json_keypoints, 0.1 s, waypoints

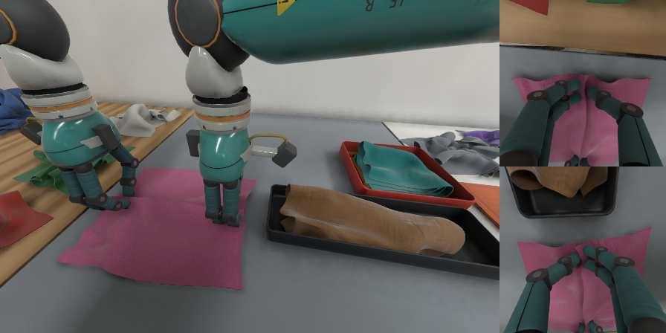R 364 85 18, -3 0 -100, -100 -5 3, 3, tips 0 -12 146, 12 8 147, -12 8 147. L 352 281 17, -3 0 -100, 100 6 -3, 8, tips 0 16 145, 12 -11 146, -12 -8 147. Base. Head 12 38. Camera 192 18 249, 77 17 -62, 21 -98 0
{"right": {"points": [367.7, 84.8, 137.8, 375.8, 85.7, 17.6, 352.6, 84.7, 18.2], "thumb": [0.0, -12.3, 145.6], "index": [11.5, 8.3, 147.0], "middle": [-11.5, 7.7, 147.0]}, "left": {"points": [355.8, 281.4, 137.0, 366.3, 281.7, 16.6, 338.2, 280.1, 17.4], "thumb": [0.0, 15.9, 145.2], "index": [11.5, -10.7, 146.0], "middle": [-11.5, -8.1, 146.5]}, "base": [0.0, 0.0, 0.000], "head": [0.211, 0.664]}

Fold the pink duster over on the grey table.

{"right": {"points": [368.0, 85.0, 135.4, 373.3, 85.3, 15.1, 353.3, 84.4, 15.9], "thumb": [0.0, -11.3, 145.6], "index": [11.5, 2.3, 147.0], "middle": [-11.5, 0.2, 146.3]}, "left": {"points": [355.9, 282.1, 134.9, 361.6, 282.2, 14.6, 341.1, 281.0, 15.4], "thumb": [0.0, 10.9, 145.2], "index": [11.5, -6.7, 146.0], "middle": [-11.5, -1.8, 146.5]}, "base": [0.1, 0.0, 0.000], "head": [0.218, 0.660]}
